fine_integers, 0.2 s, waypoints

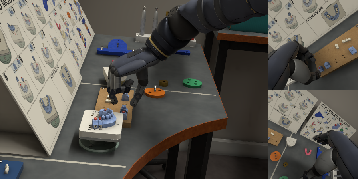R 439 49 311, 0 0 -100, 100 0 0, 96, tips 15 -12 123, 21 106 124, 4 106 125, -13 107 122, -28 104 102. L 507 321 61, 2 0 -100, -99 -14 -2, 15, tips 15 -26 124, 15 -68 126, 6 -44 74, -10 -40 66, -21 -39 60. Camera 361 1225 472, 13 -91 -39, -98 -17 9
43892,4897,31090,22214,22212,-6,9600,1493,-1202,12307,2112,10563,12425,394,10631,12533,-1255,10666,12163,-2816,10434,10224,50716,32135,6133,-23625,20432,-246,1471,1479,-2603,12444,1543,-6770,12584,615,-4377,7438,-991,-4031,6598,-2127,-3885,5966

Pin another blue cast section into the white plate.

43857,4902,31097,22211,22217,9,9600,1492,-1200,12307,2112,10562,12425,393,10631,12533,-1256,10666,12164,-2816,10434,10224,50585,32199,5670,-23631,20441,-265,1471,1465,-2613,12445,1533,-6728,12577,610,-4388,7460,-997,-4030,6583,-2101,-3883,5962
